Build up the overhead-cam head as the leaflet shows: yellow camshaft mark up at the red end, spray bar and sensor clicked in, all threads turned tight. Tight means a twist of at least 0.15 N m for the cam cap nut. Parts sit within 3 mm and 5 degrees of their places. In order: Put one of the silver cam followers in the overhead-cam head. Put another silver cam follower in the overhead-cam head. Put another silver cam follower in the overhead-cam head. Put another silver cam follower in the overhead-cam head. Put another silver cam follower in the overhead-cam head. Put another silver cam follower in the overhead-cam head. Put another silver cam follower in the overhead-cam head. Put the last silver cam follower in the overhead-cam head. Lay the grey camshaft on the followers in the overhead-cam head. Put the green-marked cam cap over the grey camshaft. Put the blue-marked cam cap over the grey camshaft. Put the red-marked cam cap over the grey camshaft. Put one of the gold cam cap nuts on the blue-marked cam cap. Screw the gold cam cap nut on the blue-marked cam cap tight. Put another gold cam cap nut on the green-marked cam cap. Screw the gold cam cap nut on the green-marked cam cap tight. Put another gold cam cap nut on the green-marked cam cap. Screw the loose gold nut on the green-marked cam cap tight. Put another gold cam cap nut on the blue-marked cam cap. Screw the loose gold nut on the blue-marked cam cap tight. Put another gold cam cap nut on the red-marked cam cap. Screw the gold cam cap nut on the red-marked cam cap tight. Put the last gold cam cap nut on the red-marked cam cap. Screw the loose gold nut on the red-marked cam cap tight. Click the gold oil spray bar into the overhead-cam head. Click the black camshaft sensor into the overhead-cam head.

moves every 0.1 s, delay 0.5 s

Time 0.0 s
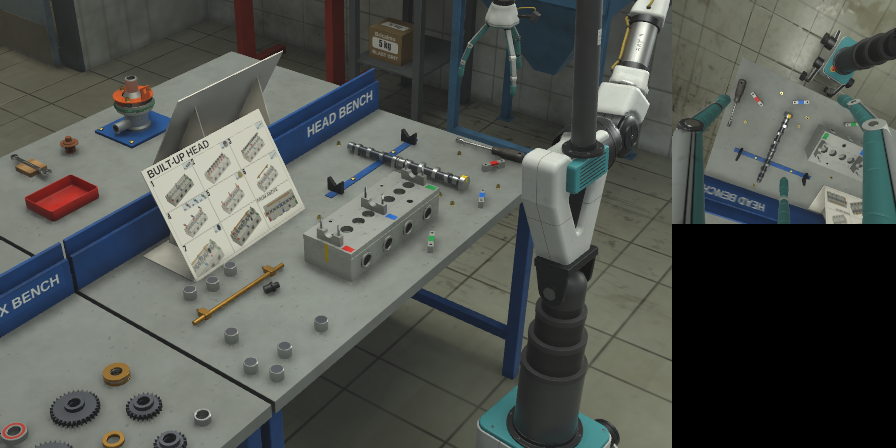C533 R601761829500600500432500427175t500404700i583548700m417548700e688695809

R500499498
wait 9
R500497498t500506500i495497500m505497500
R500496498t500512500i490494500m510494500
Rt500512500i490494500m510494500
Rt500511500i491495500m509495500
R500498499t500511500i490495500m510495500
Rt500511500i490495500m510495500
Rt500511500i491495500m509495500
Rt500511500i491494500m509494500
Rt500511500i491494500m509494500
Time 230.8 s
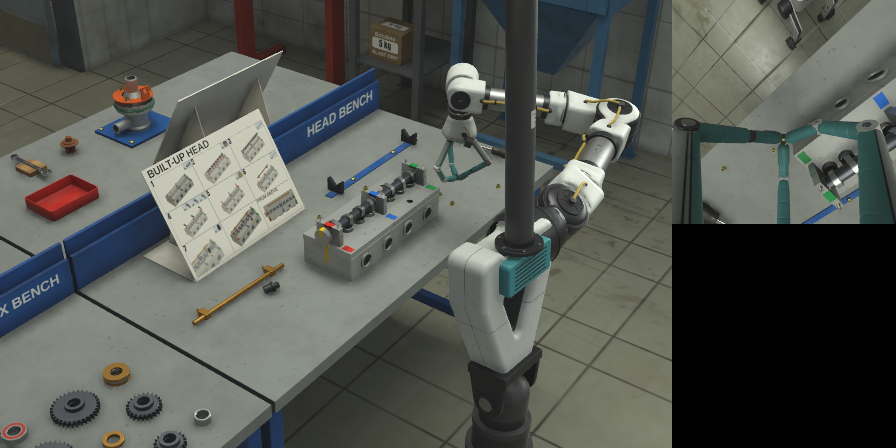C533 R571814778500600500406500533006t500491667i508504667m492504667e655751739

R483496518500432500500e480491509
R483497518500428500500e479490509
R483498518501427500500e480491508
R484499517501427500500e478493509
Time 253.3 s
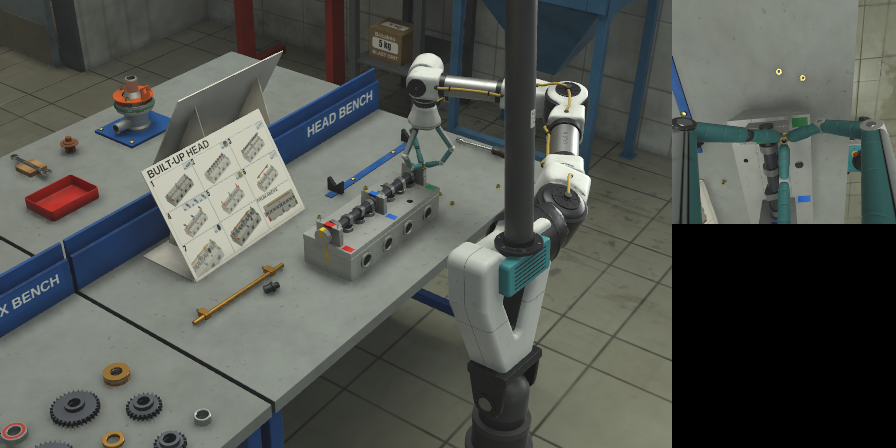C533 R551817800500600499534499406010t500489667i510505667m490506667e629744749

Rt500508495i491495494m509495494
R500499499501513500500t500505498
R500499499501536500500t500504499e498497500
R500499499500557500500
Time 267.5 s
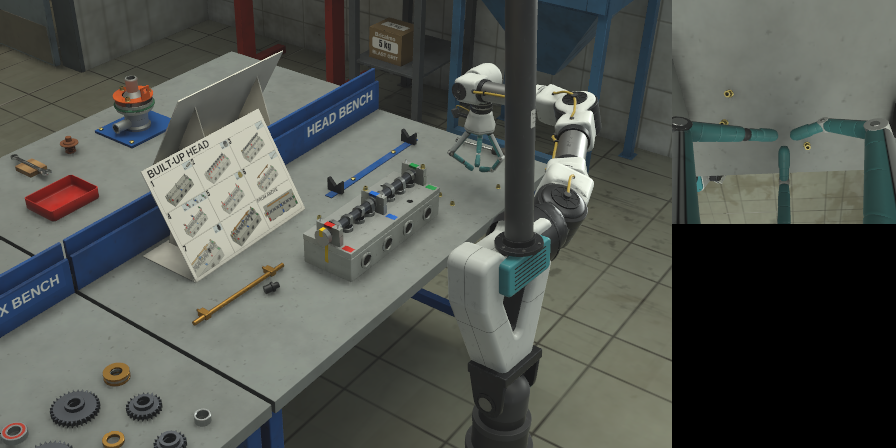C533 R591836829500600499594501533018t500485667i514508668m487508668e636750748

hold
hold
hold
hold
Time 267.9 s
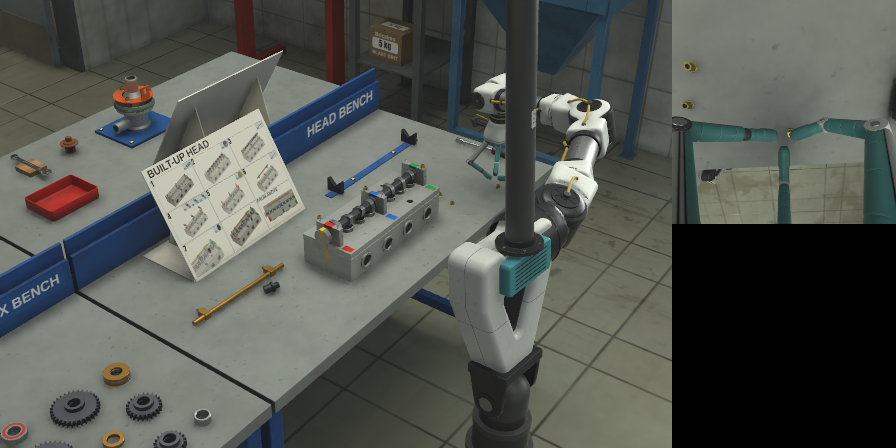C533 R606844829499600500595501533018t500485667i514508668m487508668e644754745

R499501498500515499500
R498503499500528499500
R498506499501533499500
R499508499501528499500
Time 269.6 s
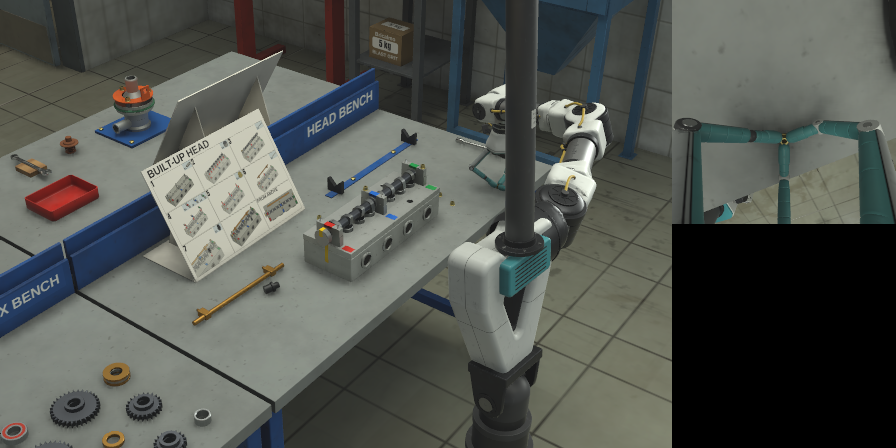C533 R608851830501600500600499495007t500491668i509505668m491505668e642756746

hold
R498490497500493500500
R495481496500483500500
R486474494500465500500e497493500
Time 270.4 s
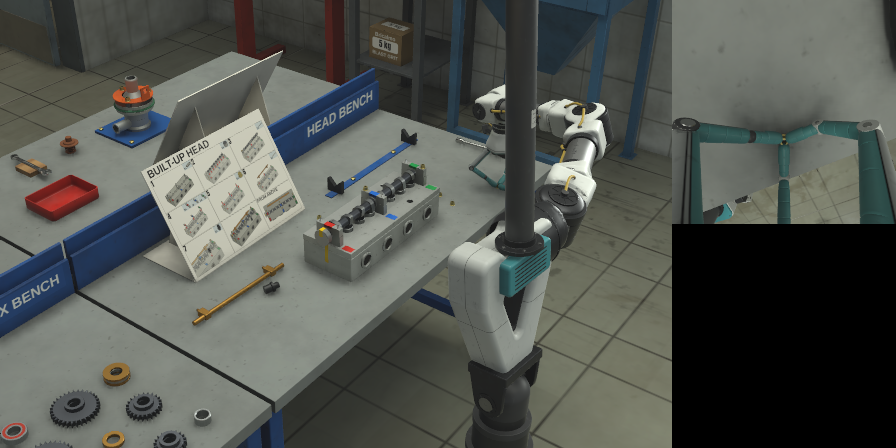C533 R608851830501600500600499497006t500491666i508505667m492505667e642756746

R469478489500425500500e490495504
R470480489499425500500e487493504
R470481489499425500500e486493504
R471481489499425500500e487493504
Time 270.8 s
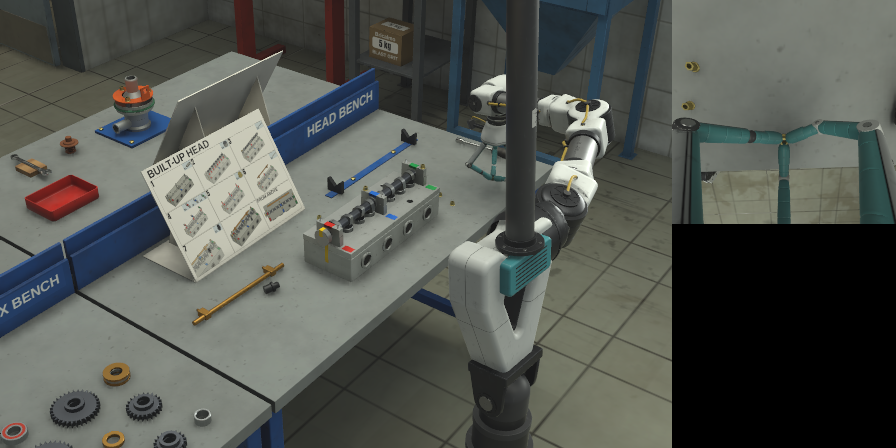C533 R602843828500600501590499544006t500491666i508505667m492505667e643753745

R471482489500425500500
R472482490500425500500
R472483490500425500500
R472484489499425500500e483495505
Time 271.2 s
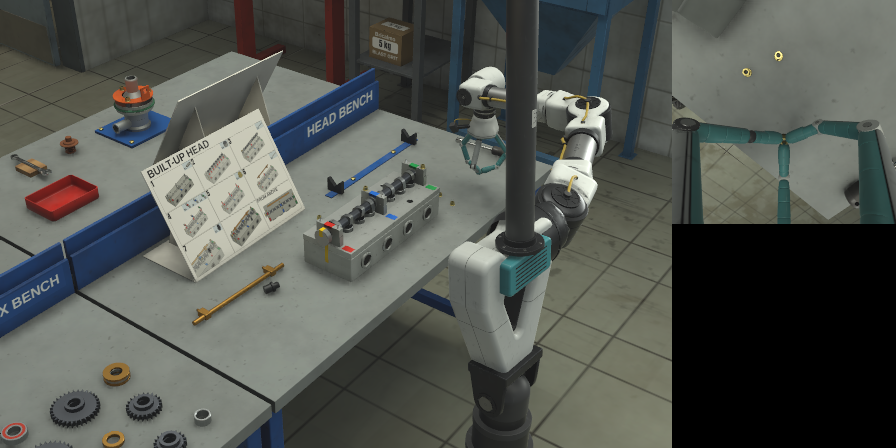C533 R592836825500600501528499596006t500491666i508505667m492505667e642752746

R472484489500425500500e483494505
R472483489500426500500e482493505
R472483490500425500500e482494505
R471483490500425500500e481494505
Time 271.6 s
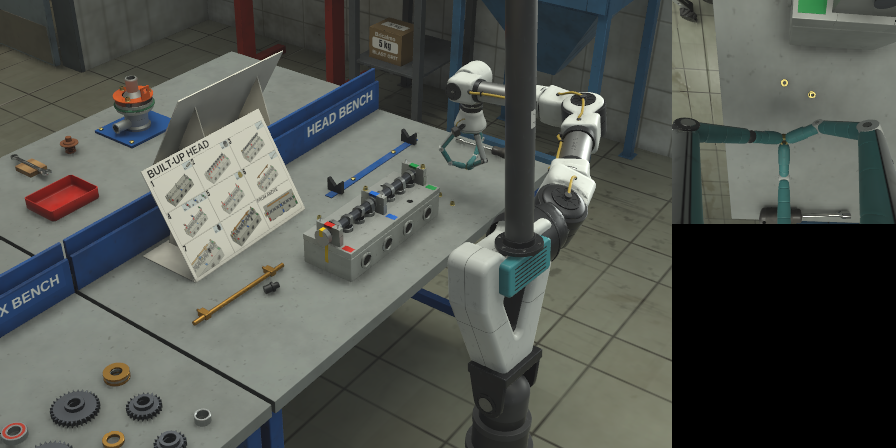C533 R584831822499600501457499590006t500491666i508505667m492505667e638750747

R471483490500425500500
R470483489500425500500
R470484488500425500500
R469484489500425500500e477496505
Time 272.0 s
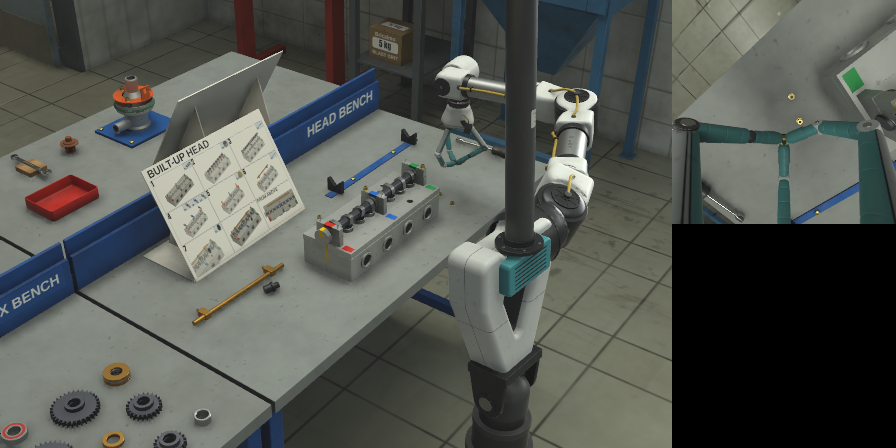C533 R574826819499600500402500518006t500491666i508505667m492505667e634748748

R468484488500425500500e476494504
R467483488500425500500t500504498i493497496e475492504
R465484487500426500500e474493503
R464486488500429500500
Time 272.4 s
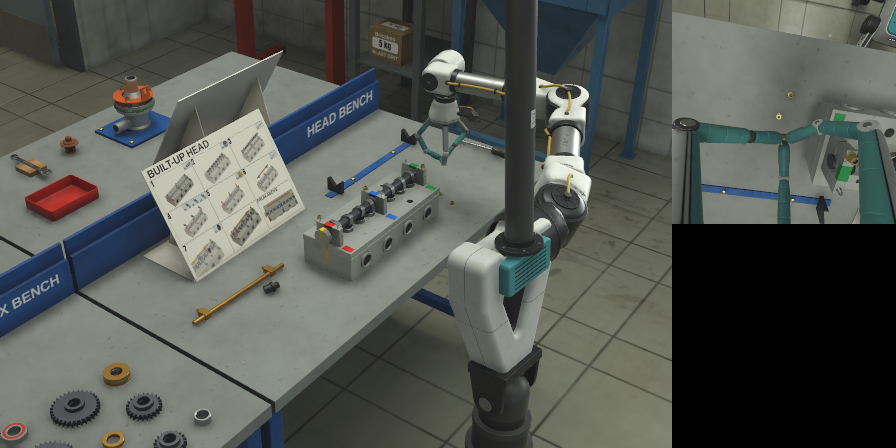C533 R564821816500600499421500439006t500491666i508505667m492505667e629746749

R465490487500435500500
R473498490500449500500
R482505492500465500500
R491506496500480501500
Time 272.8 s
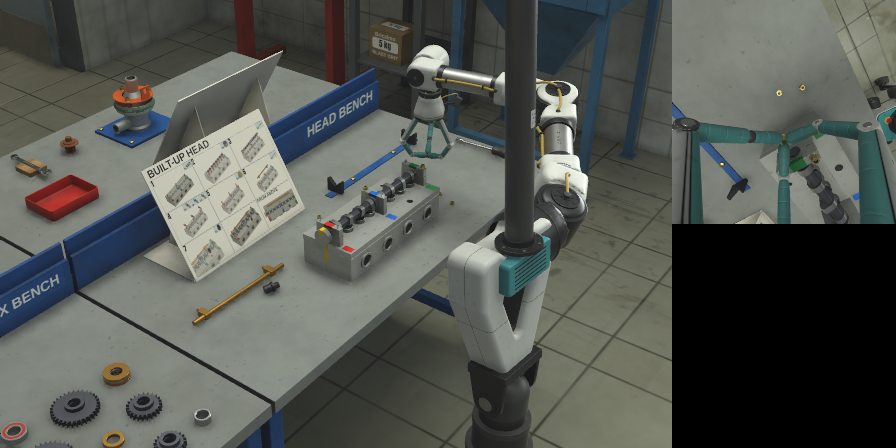C533 R554816812500600499492499400006t500491666i508505667m492505667e622744750

R496504497
hold
hold
hold
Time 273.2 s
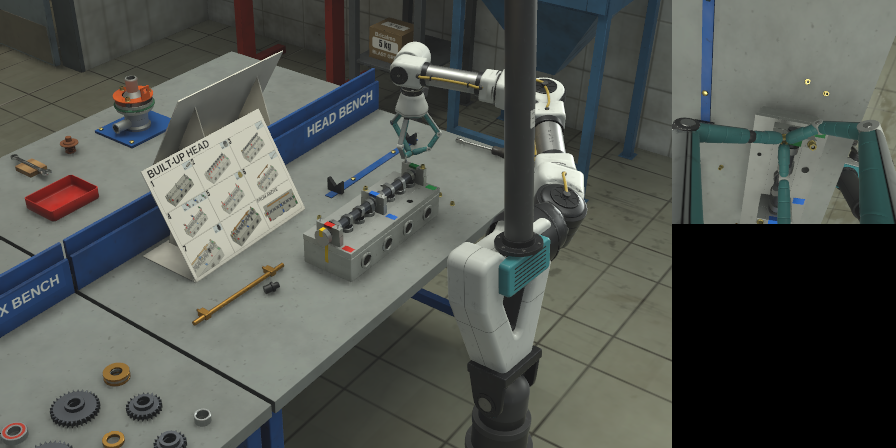C533 R543813809501600500561499421006t500491666i508505667m492505667e615743751

hold
hold
hold
R501499499
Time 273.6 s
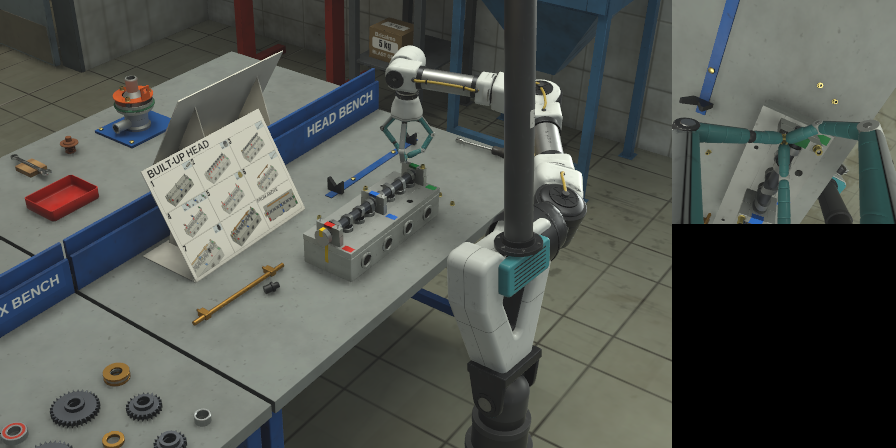C533 R541815808500600499574499433006t500491666i508505667m492505667e613744751

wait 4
R500498498501490500500
R500499498501482500500
R500500497501483500500e498501501
R500501497
R500502498500496500500
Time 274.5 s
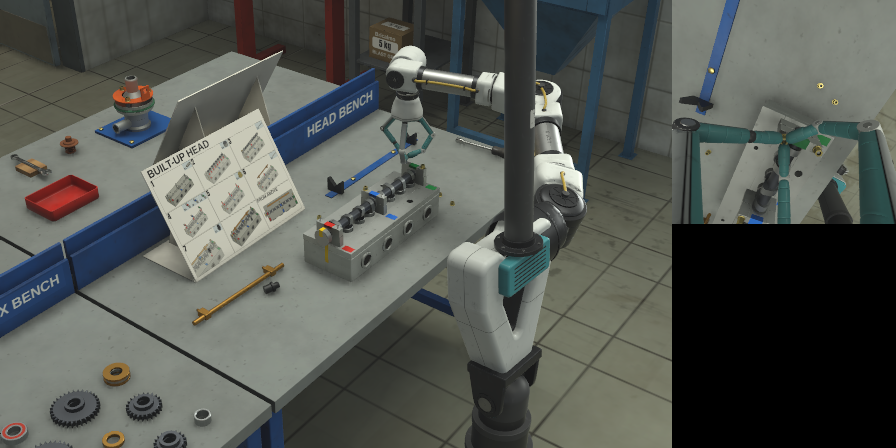C533 R541815808500600499574499433006t500491666i508505667m492505667e614744751

R500503498
hold
Ri493496496
Rm508497495
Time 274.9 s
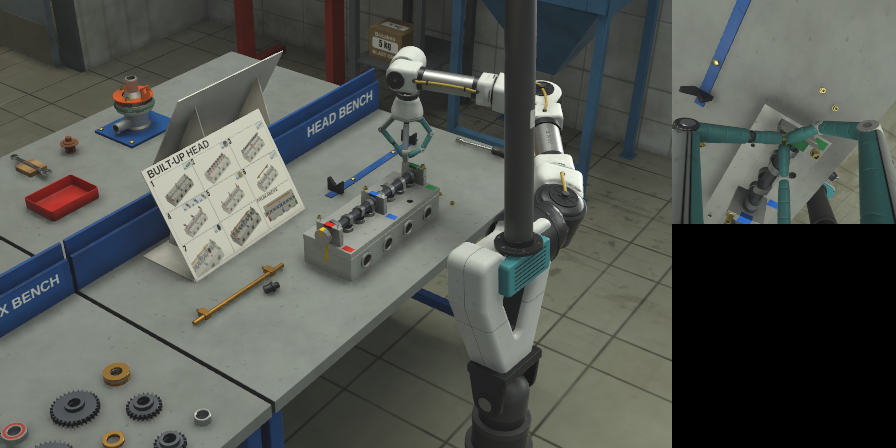C533 R541816808500600500582500443006t500491666i508505667m492505667e614745751

hold
hold
R500498498500523500500t500506497i490494495m510495494
R501497498500546500500t500507496i490494494m511495493e496499501
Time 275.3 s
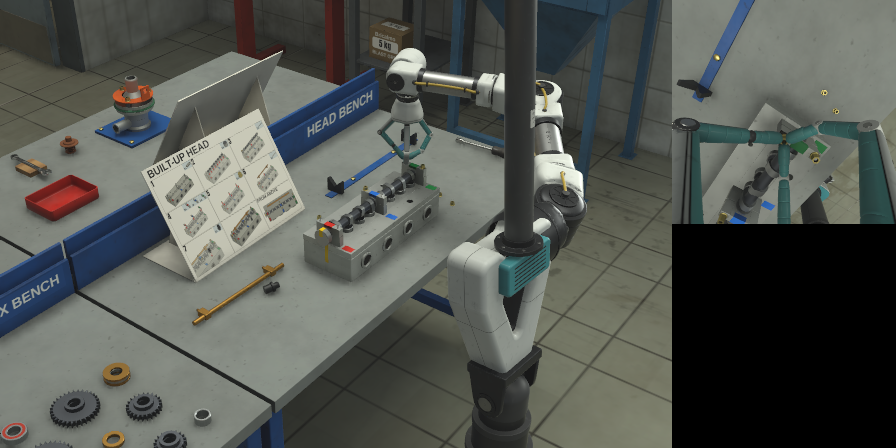C533 R541817808500600500584500446006t500491666i508505667m492505667e614745751

R501497498500564500500
R501497499500571500500e496497500
R501497498501573500500
R501497498501574500500e496495500
R501498498500575500500
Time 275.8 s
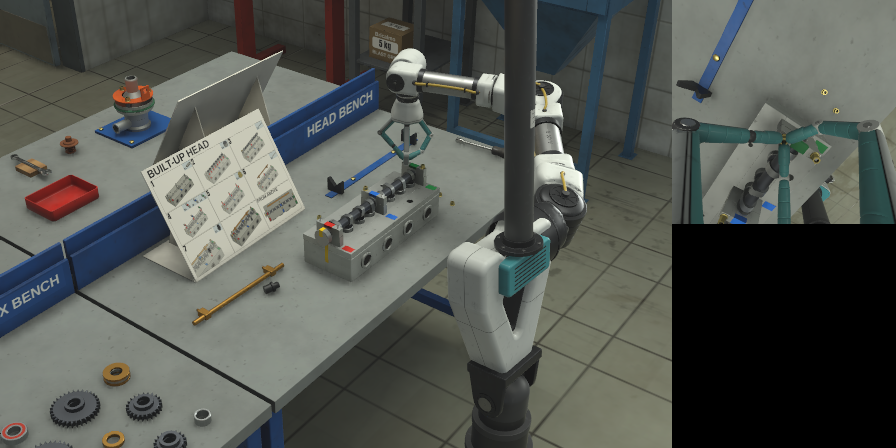C533 R541817808500600500582500442006t500491666i508505667m492505667e614745751

R500498498500575500500
R500498498500575500500
R501498499500574500500
R501498499500574500500
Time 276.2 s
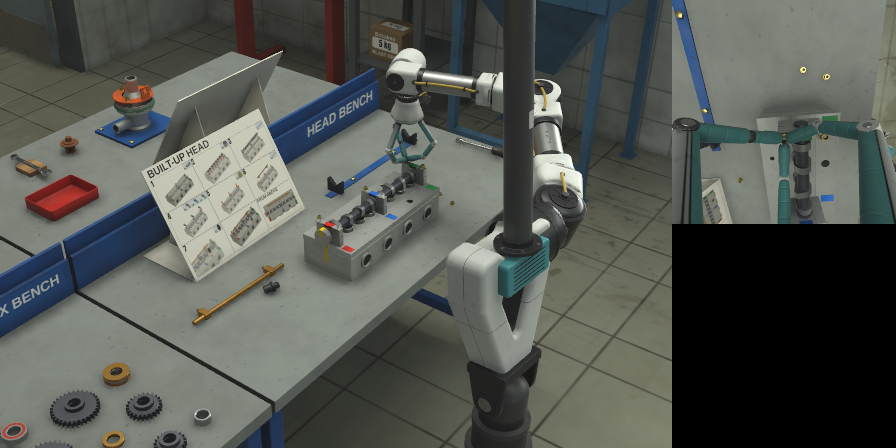C533 R541817808500600499531499405006t500491666i508505667m492505667e614744751

R501498498500575500500
R501498498500575500500
R501498498500575500500
R501498498500574500500
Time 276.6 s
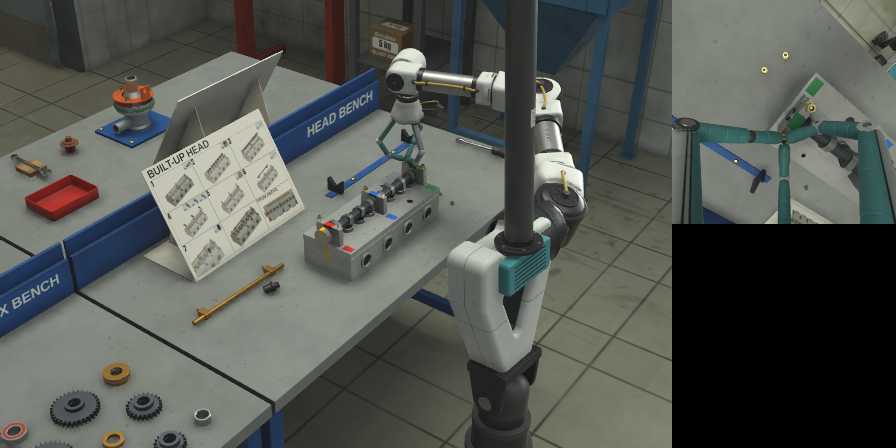C533 R541817808500600500442500418006t500491666i508505667m492505667e614743751

R501498498500574500500
R501498498500575500500
R501498498500575500500
R501498498500575500500
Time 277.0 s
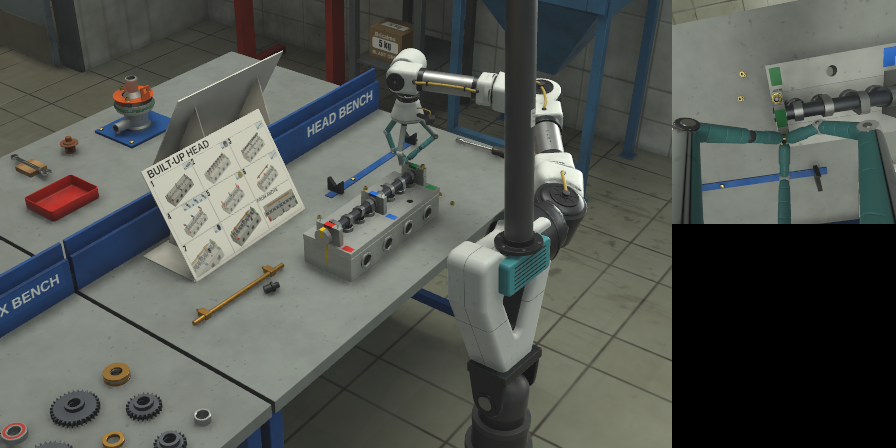C533 R541817808500600499401500488006t500491666i508505667m492505667e614744751

R501498498500574500500
R500498498500574500500
R500498498500575500500
R500498498500575500500
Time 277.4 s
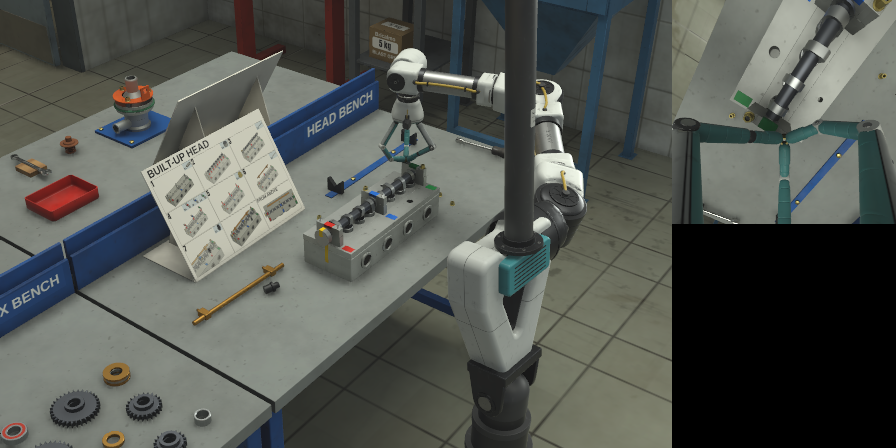C533 R541817808500600499424500565006t500491666i508505667m492505667e614744751

R500498498501575500500
R500498498501574500500
R501498498500574500500
R501498498500574500500
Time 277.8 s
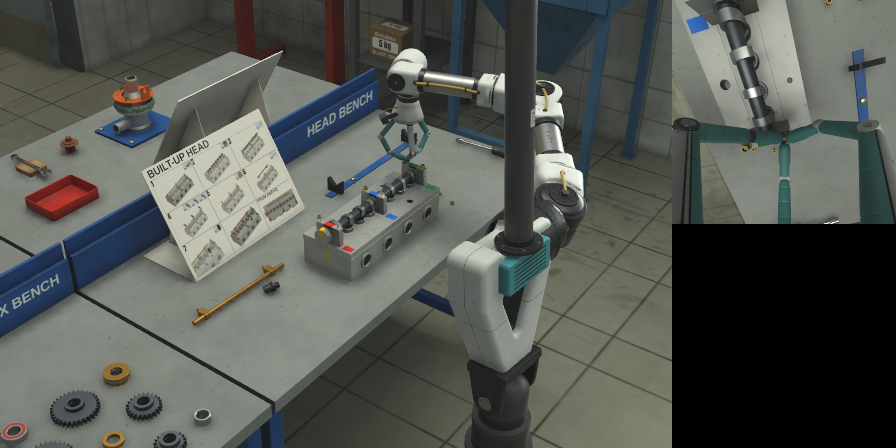C533 R541817808499600500496500600006t500491666i508505667m493505666e615745751

R501498499500572500500
R500497499500556500500
R500497498500536500500t500505497i491496495m508496495
Rt500502499i497498499m503498499e494472495
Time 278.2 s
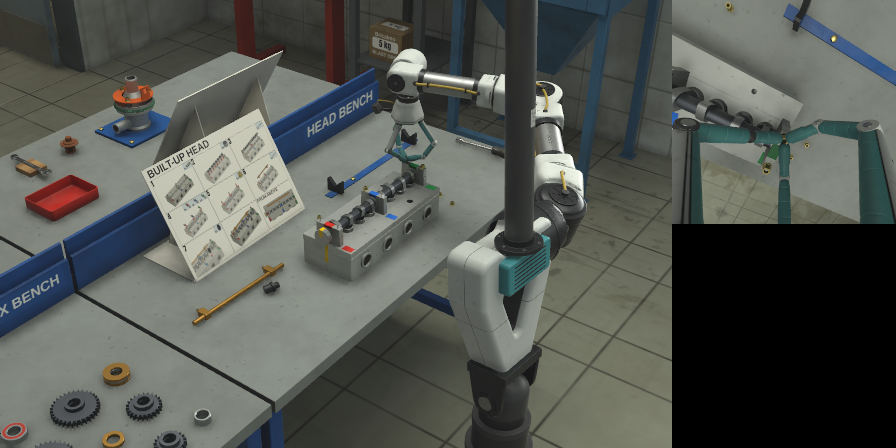C533 R541817808500600500572500570006t500491666i508505667m492505666e615745751

R501496498501502500500t500499500i501500500m500501500
R501497498501477500500t500499500i501501500m499501500
R500497498500453500500t500498500i502501500m498501500
R500498498500435500500t500498499i502501499m498501499
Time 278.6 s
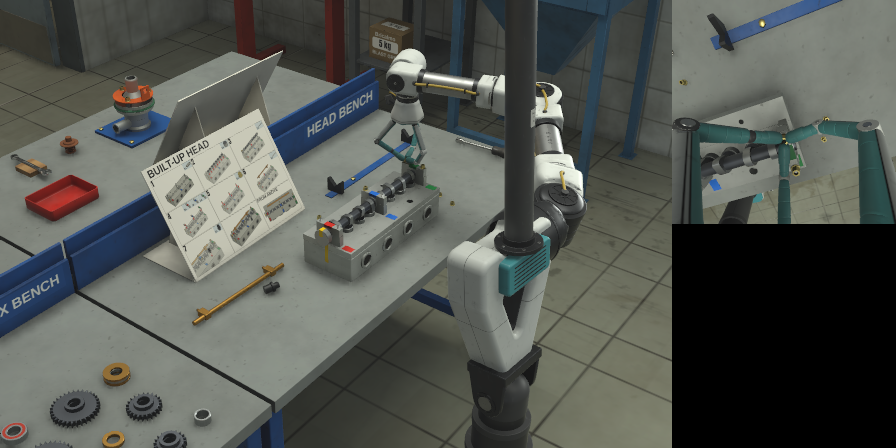C533 R541817808500600500600500499005t500491666i508504667m492505666e614746751

R500499498500426500500t500498500i502501500
R500499499500423500500i502501500m498501500
R501498499500423500500
R501499499500423500500t500499501
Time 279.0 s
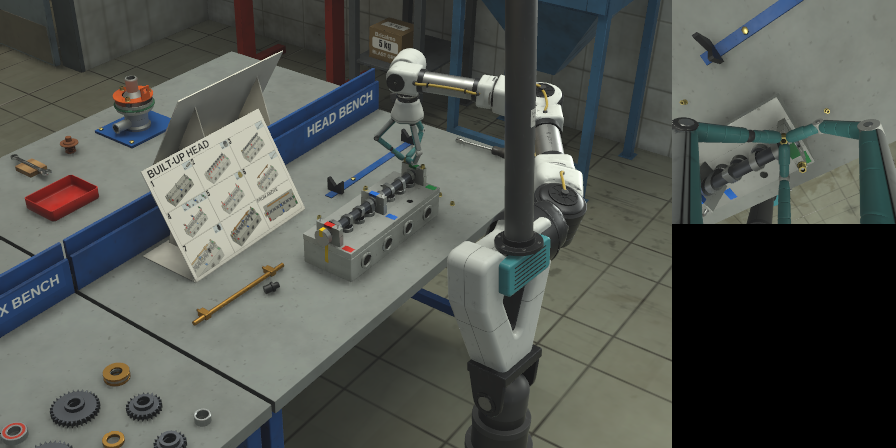C533 R541817808500600501600500491008t500489667i509505667m491506667e615746751

R500498498500422500500m499500501e496477498
R500498498500422500500i500501501
R500496498500422500500
R501498499500422500500
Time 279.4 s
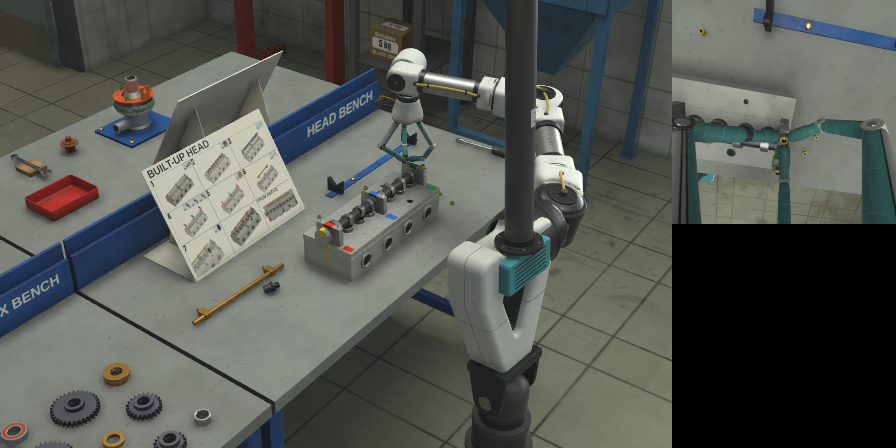C533 R541817808500600501578500563013t500487667i511506667m489507666e615748751

R501499499500422500500
R501499499500422500500
R500498498500422500500
R500499498500422500500
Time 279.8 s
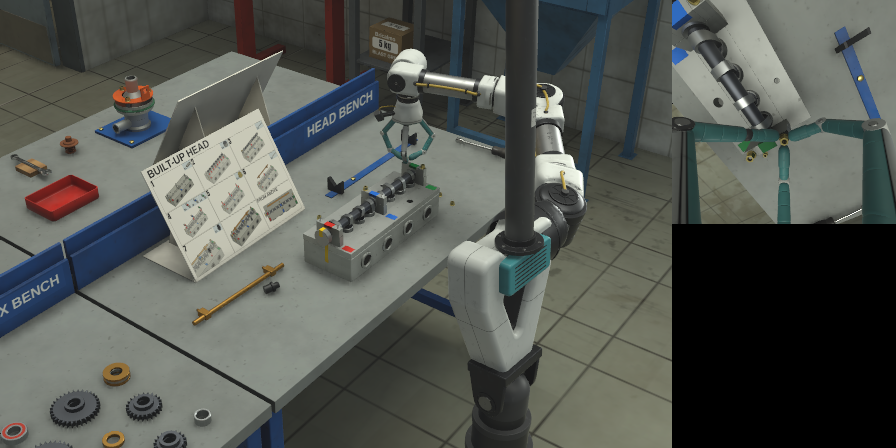C533 R541817808500600500503500600015t500486667i512507667m488507667e615745751

R500499498500422499500e494487499
R500499498500423499500
R500497499501423500500
R500497498500423500500e497499500
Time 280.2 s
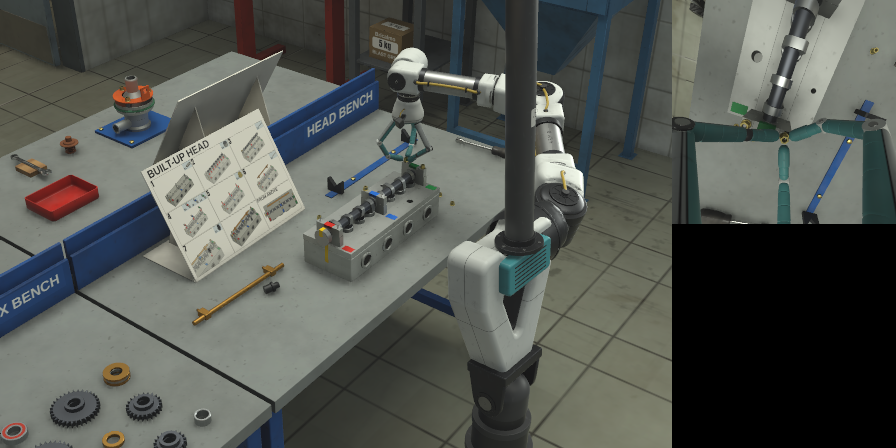C533 R541817808499600500426500567015t500486667i512507668m488507668e615745751

R501499499500422500500
R500498498500422500500
R500498498500422500500e497503501
R500498498500422500500
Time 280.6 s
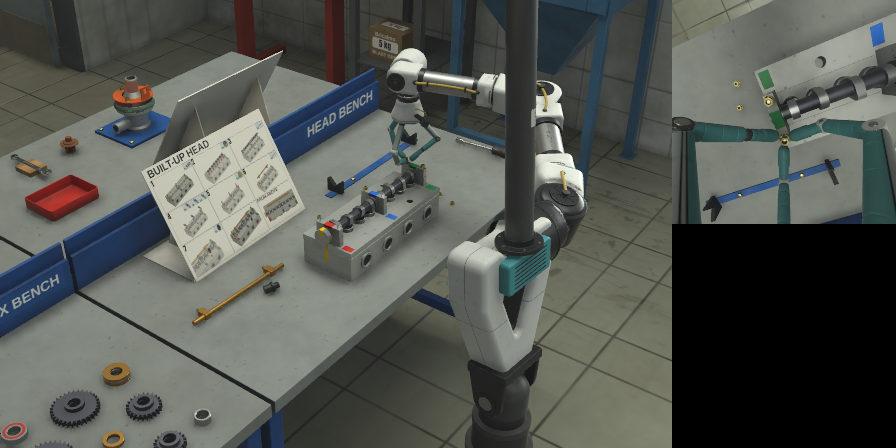C533 R541817808500600499401500487015t500486667i512507668m488507668e614744751

R500498498500426500500t500503500i497498500m503499500
R500498498500445500500t500505500i495497500m504498500
R501499498500468500500t500505500m504497500
Rt500501500i495497500m504497500
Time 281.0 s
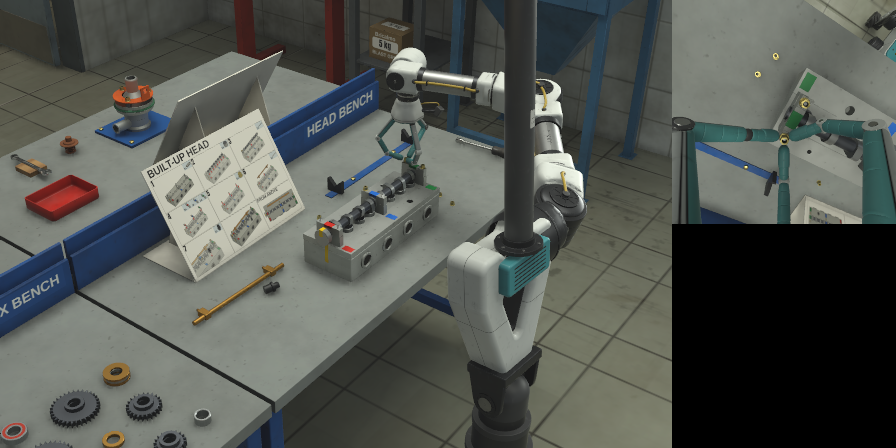C533 R541817808500600499446500416015t500486667i512507668m488507668e614744751

R500499498t500502498i498498498m502499498
Rt500506496i494496495m507497495
Rt500510494i490494493m510495493
Ri490494493m511494493
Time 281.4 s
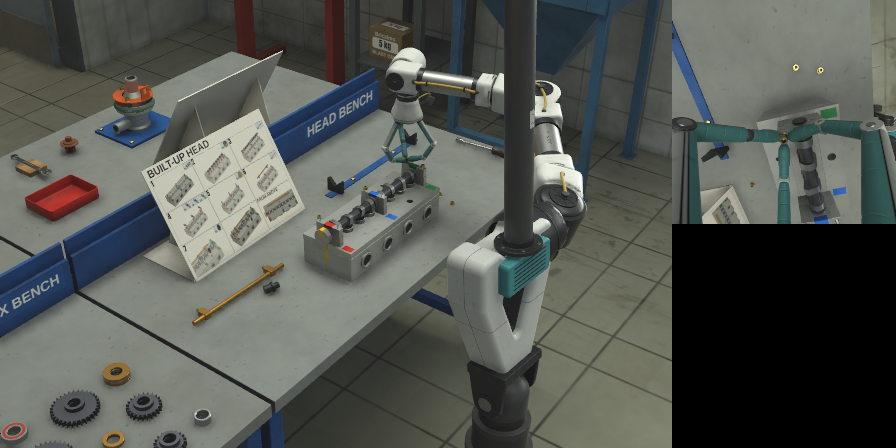C533 R541817808501600499523499403010t500489668i510506668m490506668e614745751

hold
R500499498501512500500t500505498i489493493m511494493
R500499498501535500500e498498500
R500499498500557500500
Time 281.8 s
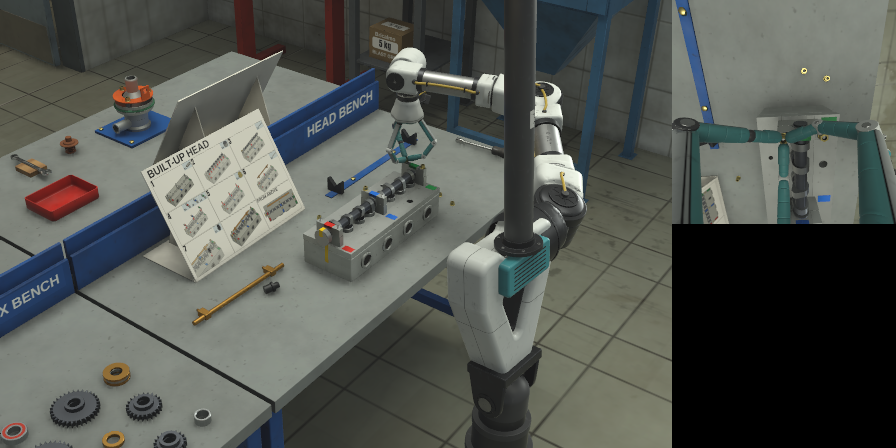C533 R541817808501600500534499406007t500490667i508505668m491505668e614745751

R500499498500570500500e496496500
R500499499500575500500
R500499499500577500500e496497500
R500499499500577500500
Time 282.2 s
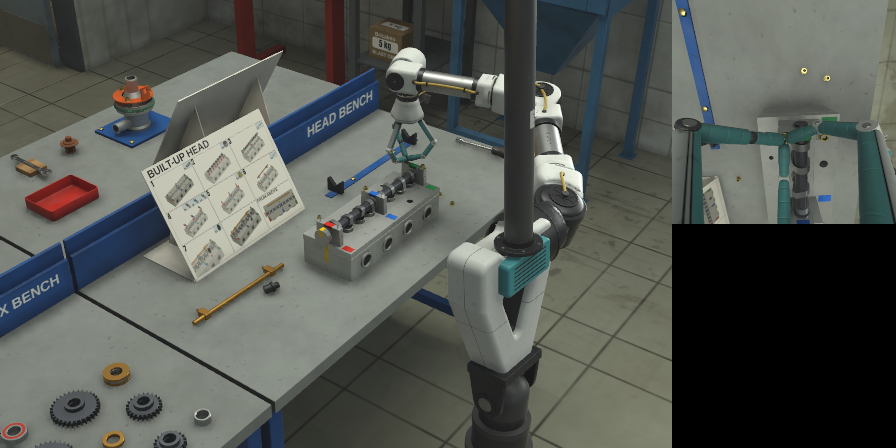C533 R541816808501600500532500405004t500493665i507505667m492505667e614745751

R500499499500577500500t500504499i489494492m512495493e497496500
R501499499500577500500
R501499499500577500500
R501499499500578500500e498498500
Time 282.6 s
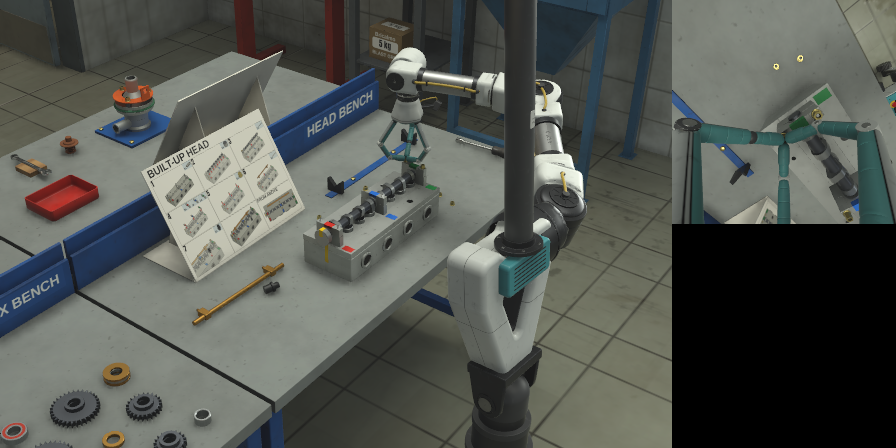C533 R541816808500600500465500406004t500493665i507505667m492505667e614744751

R501499499500578500500
R501499499500578500500
R501500499500577500500
R501500499500577500500t500504499i488494491m512495492
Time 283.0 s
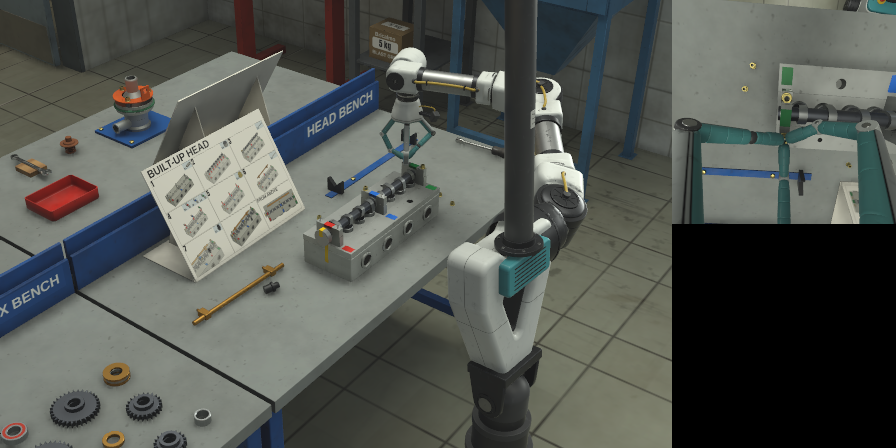C533 R541816808500600499406500465004t500493665i507505667m492505667e614743751

R501500498501577500500
R501500498501577500500
R501500498501577500500
R501500498500577501500e495487497
